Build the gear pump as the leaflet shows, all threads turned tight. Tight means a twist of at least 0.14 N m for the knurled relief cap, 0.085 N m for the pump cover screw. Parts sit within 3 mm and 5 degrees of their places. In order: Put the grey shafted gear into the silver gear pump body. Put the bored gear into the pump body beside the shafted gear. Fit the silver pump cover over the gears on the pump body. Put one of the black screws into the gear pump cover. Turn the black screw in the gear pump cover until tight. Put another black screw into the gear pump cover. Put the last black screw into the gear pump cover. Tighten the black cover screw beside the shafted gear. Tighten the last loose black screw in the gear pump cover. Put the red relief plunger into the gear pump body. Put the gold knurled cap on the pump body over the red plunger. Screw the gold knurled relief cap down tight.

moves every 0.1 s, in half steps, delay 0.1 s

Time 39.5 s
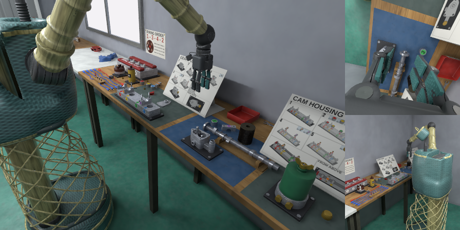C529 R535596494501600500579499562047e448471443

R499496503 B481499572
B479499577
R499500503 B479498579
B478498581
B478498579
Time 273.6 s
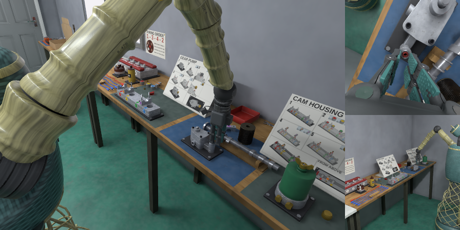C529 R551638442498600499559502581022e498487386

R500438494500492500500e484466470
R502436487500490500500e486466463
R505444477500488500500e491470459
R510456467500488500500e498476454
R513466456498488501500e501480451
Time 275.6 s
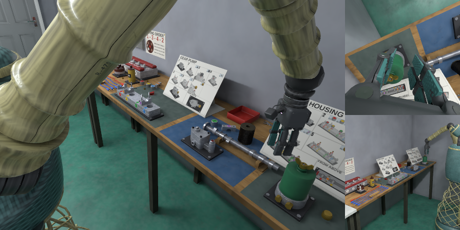C529 R588602383499600500500500600038e507480321

R589482445499478498500e535546459
R596490445499476498500e541552470
R600496446500476500500
R597500449500476500500
R592506453499478498500
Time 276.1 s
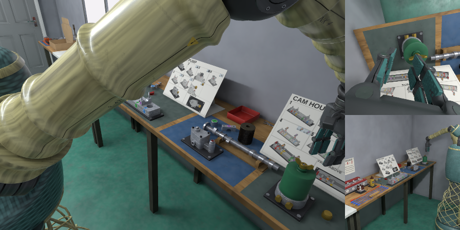C529 R613598367499600500477500597038e518493311

R577512464499482498500
R560518472499484498500
R542526482499488498500
R527530487501492496500e520532498
R513528496501494497500e513522494
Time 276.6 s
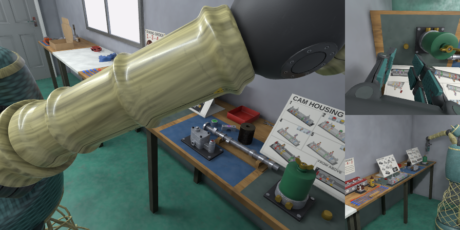C529 R632602357499600500461499592038e527507312

R502520499e508512498
R497510503e502504499
hold
hold
hold
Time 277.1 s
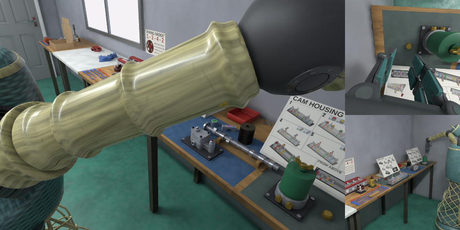C529 R634607357500600501459499591038e529510311

R497514505499498498500
R493532511499494498500
R489558518500490500500
R486580521500486500500
R487590523500484500500
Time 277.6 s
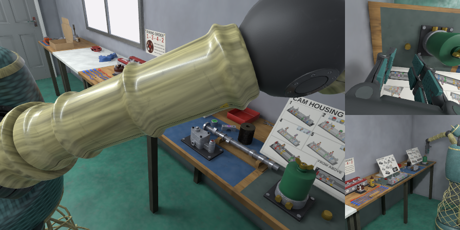C529 R633614359500600500455500589038e531512312

R488586521500486500500e520538508
R490580516500486500500e518540505
R492574509500488500500
R496568506502490499500
R497562503500492500500
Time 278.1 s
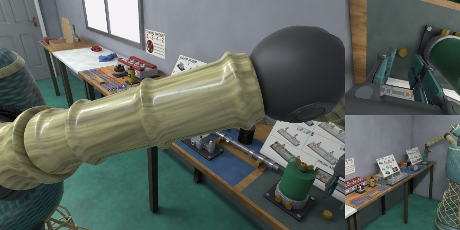C529 R630637363500600500443500582038e536522316

R498546501
R499526503
R496510501501500497500
hold
hold
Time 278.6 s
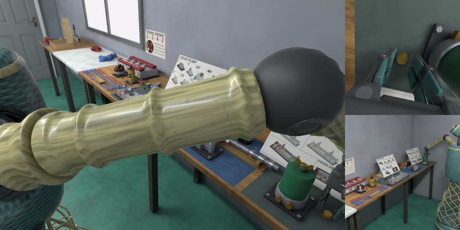C529 R630648363500600500441500580038e538528317

R500498500
hold
R502506499
R503512501
R501516502
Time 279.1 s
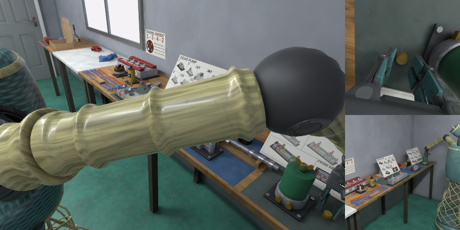C529 R630649363500600500441500580038e538528317

R501518502
R498516501
R498512501
hold
hold
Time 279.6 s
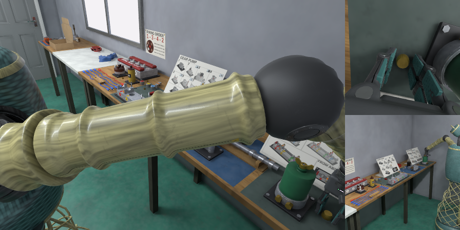C529 R631653363500600500441500580038e539531318

hold
hold
R498498501500500500462
hold
hold
hold
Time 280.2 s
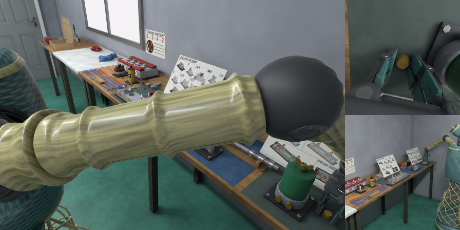C529 R631654363500600500441500580025e539531318

hold
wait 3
R498488501500496500500
R498472501500492500500
R498442501500480500500e491478478
R498412501500464500500e486468469
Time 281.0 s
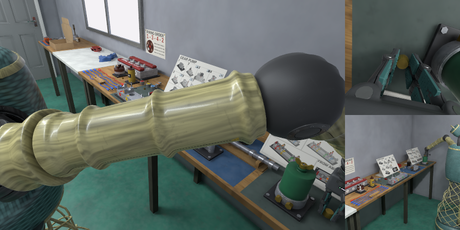C529 R631650363500600500437500577024e539530318

R498386501498444501500e478460465
R498370501498430501500e477460461
R497366503498424501500e475462462
R493374504500424500500
R490384509500430500500
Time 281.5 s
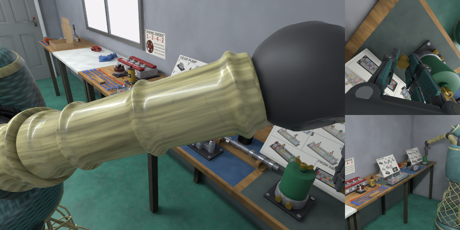C529 R630618364500600500404500529024e533520308

R487396513498438501500
R482412516498446501500
R478424522500452500500
R474438523500458500500e488484489
R471450528500462500500e491486490
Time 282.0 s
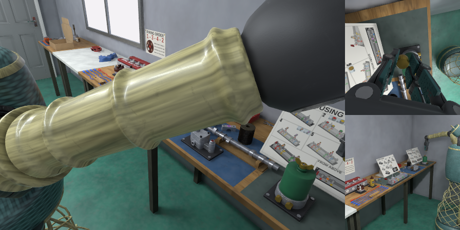C529 R626594368500600500403500476024e528511303

R465464535500462500500e492486494
R457476542500460500500e491486497
R445490552500454500500e492490496
R437504559500448500500e497494497
R435520564500446500500
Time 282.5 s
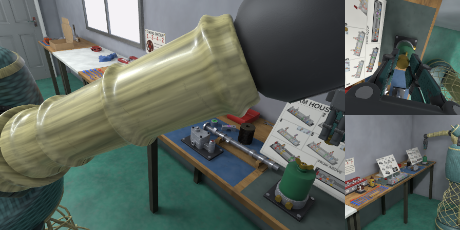C529 R615587379500600500420500440024e525508301

R435532564500444500500
R433544564500440500500e508514506
R431556565500434500500e513520508
R429566567500428500500e518524515
R428574570501426502500
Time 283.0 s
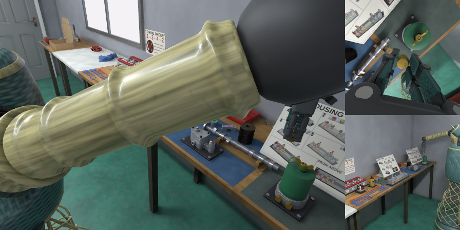C529 R597599396500600499466500406024e527509303

R428580570501424502500
R428580570502424499500
R426574571502426499500e523530537
R428566568500428500500e522530541
R431554567500434500500
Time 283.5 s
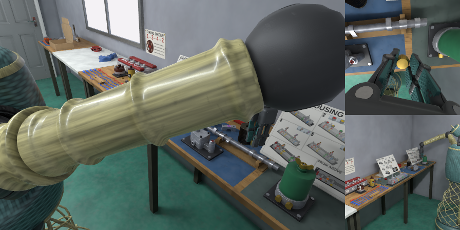C529 R578620415500600499535499406024e532516312

R431542567500438500500
R431526567503442501500
R431516565503442501500e508512544
R429508567500444500500e506510544
R429506567500446500500
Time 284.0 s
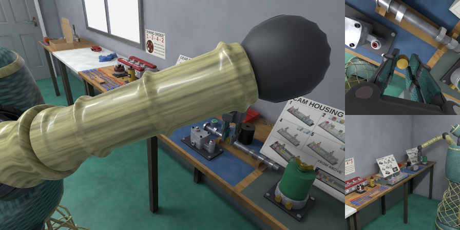C529 R559629433500600500581500441024e536520325

R441508557500458500500
R455510542502470499500
R476514523502482499500
R492518507501490502500
hold
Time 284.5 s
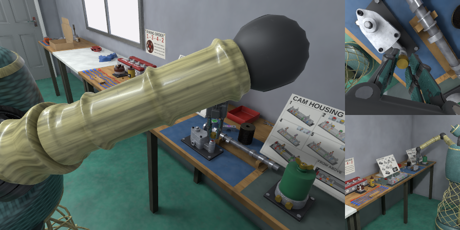C529 R547632444501600500595499469024e536521337

hold
hold
hold
R499508498
R499516498
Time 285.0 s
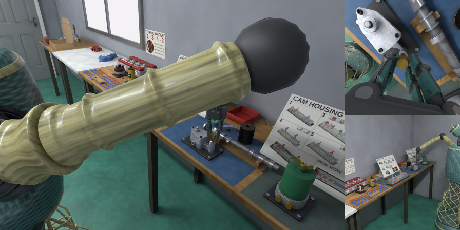C529 R547633445500600500595500469024e536522337

R498516501
R498510501
R498506501
R498506501
R498506501
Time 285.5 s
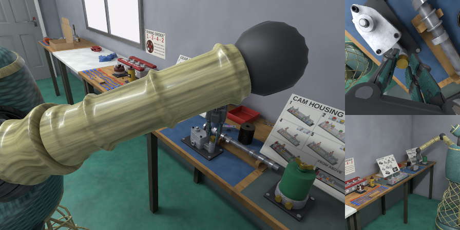C529 R547636444500600500595500469024e537523338

R500504500
hold
hold
R497500499
R497502499499504498500
R498502501500522500500e501500502
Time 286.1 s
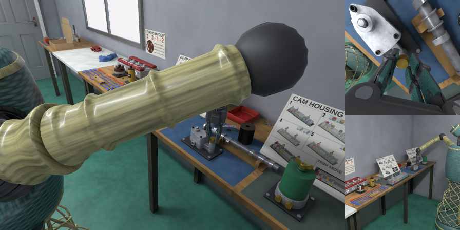C529 R547637444500600500595500469024e537523339

R498502501500546500500
R497502499500574500500
R497502499501594502500e487474517
R498502501501604502500
R498502501501606502500e482470523
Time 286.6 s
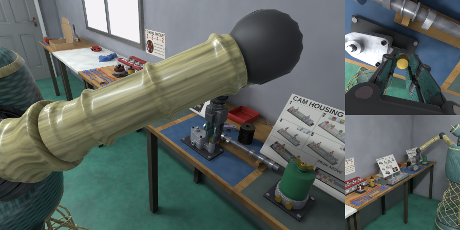C529 R547637444500600500560500420024e535519341

R498502501499608503500
R498502501499610503500e480466528
R498502501501610502500
R497502499500612500500
R498502501498612501500e467458540
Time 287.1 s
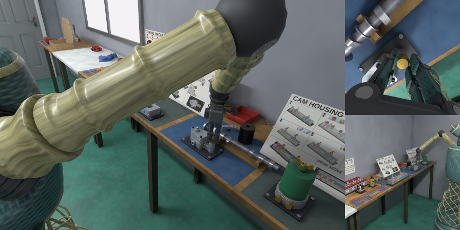C529 R547637444500600501463500407024e529510348

R498502501499614503500
R498502501501616502500
R497502499498618501500
R498502501498616501500e454460559
R498502501499616503500
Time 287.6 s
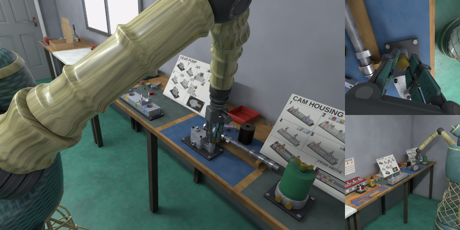C529 R548637444500600501401500490024e519498361

R497504499499618503500
R497504499499618503500
R496504499498616501500e446476566
R496504499498616501500
R497504499499616503500
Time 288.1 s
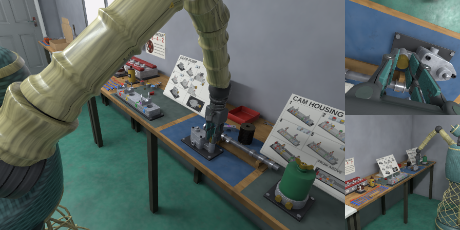C529 R548637444501600501445499584024e505489377

R497504499499618503500
R497504499499618503500
R497504499498616501500
R497504499498616501500e445502569
R497504499498616501500
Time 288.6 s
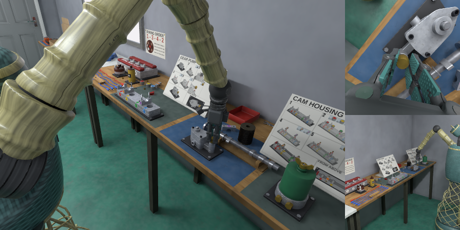C529 R548637445501600501550499587024e490486395

R497504499499618503500
R497506499499618503500
R497506499496616501500
R497506497496616501500e443528569
R497506497498612501500
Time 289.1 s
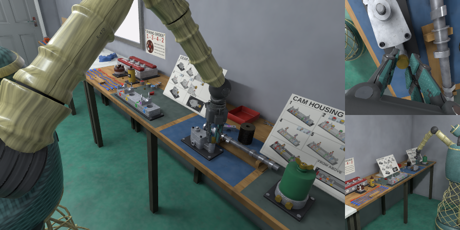C529 R548637445500600500600500495024e475488412

R497506497498600501500e467522540
R497506497499592503500e486514521
R497506497499578503500e498506507
R497504497498560501500e507500496
R497504497498536501500
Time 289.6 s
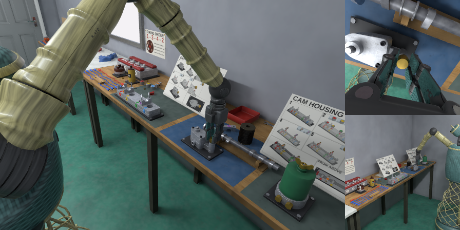C529 R548637445501600500562500421024e467492421

hold
hold
R497502499499474503510
R498498501499444503508
R498498501500414500500e543478450
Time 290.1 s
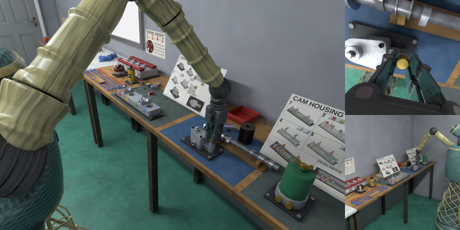C529 R548637445500600500563500422028e469492419

R500498500500392500500
R500498500500382500500
R498500501500380500500
R498500501500382500500e561488429
R498498501500382500500
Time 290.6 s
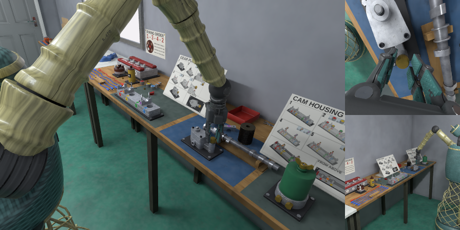C529 R547637445500600500599500514033e482487404

R500498500500382500500
R500500500500382500500
R501500502500380500500e563508429
R500498500500382500500
R500500500500382500500
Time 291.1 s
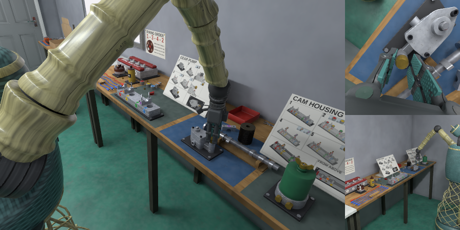C529 R547637445501600500530500595033e498486386

R498500501500382500500
R498500501500382500500e560530428
R500500500500382500500
R501500497500382500500
R500500500500382500500
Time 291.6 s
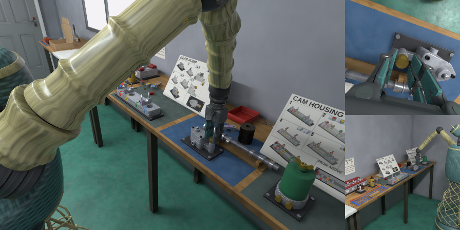C529 R548637445500600500428500569033e513493368

R499498503500382500500e550544440
R498500501500382500500
R499500498502384499500e542546448
R500500500502388499500
R498500501499388498500e533544460
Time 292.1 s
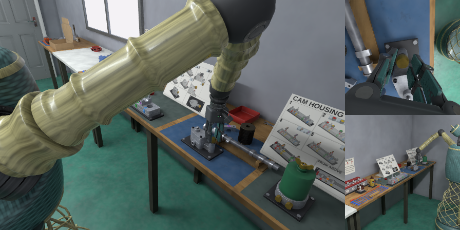C529 R547637444500600500406500467033e526505353

R498500501499388498500
R500500500500388500500
R500500500500390500500e524540471
R498500501499392498500
R498502501499394498500e519536475
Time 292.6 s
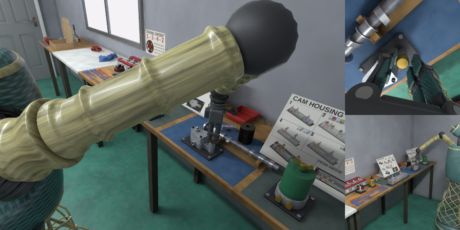C529 R547637444500600500481500402033e533516343

R498500501500392500500
R500500500500394500500
R500498500500410500500e511526484
R498500501500452500500
hold
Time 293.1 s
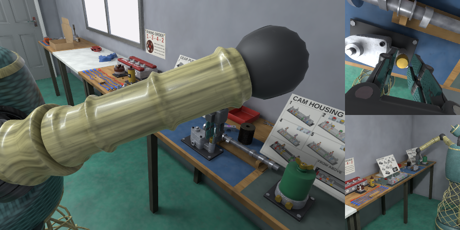C529 R547637444500600499566500425033e537524338

hold
R498500501500500500467
hold
hold
hold
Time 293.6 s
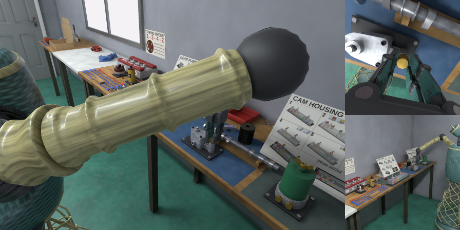C529 R547637444500600500567500426025e538525338

R500500500500502500500
R500500500500520500500
R500500500500546500500
R500500500500574500500e491480511
R498500501500596500500e476450529
R498500501501606502500
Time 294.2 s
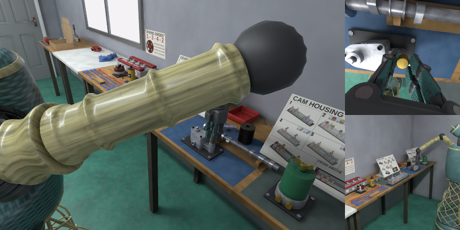C529 R547637444500600500540500408025e536522339

R498500501500608500500
R498500501498610501500
R498500501498612501500
R498500501498612501500
R498500501498612501500
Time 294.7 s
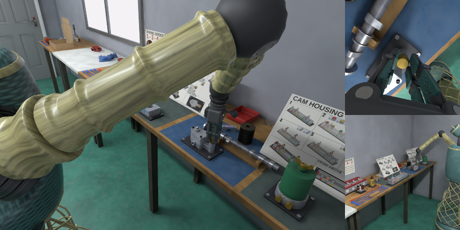C529 R547637444500600500443500418025e529508349

R498500501501612502500e464460543
R498500501501616502500
R498500501499618503500e457460554
R499500503498618501500
R499500503498618501500e449464563
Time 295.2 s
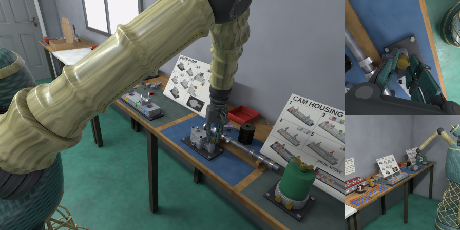C529 R548637444500600501401500512025e518497362

R499500503498618501500
R498500501499620503500
R498500501500620500500
R498500501498618501500e444480567
R498500501498618501500
